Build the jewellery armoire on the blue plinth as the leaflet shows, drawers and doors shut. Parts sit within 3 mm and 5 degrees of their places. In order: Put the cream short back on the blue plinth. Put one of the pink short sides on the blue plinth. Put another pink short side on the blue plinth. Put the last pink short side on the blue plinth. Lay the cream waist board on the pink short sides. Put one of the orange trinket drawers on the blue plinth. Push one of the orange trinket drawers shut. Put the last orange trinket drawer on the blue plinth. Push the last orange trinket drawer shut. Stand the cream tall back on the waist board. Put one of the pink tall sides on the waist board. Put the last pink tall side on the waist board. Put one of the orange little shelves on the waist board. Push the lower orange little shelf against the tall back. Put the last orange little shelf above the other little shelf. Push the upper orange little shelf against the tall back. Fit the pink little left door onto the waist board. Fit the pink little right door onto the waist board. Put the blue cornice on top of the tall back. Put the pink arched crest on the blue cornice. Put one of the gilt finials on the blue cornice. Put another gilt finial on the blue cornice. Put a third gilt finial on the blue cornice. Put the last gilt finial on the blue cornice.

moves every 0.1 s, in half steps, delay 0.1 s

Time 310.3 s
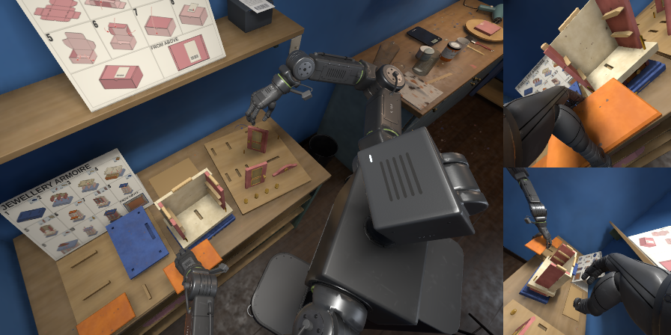C558 R511649386481598490414479454032t512517604i520562605m505562605r492534555l482533550e610630408 L461723291497600504563505423081t512514601i518408603m503410605r490410601l476415588e484666196

L573456619t498492502m501506501r500507502
L559466620
L546480611500498500500
L524504586
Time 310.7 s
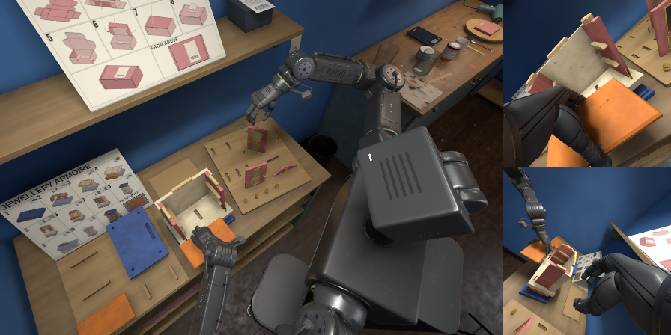C558 R511649386481598490414479454032t512517604i520562605m505562605r492534555l482533550e610630408 L471718310497600503564505424081t512515601i518409603m503410605r489410602l476415588e480675212

L506524558t497490502r501505501
L497526530
hold
hold
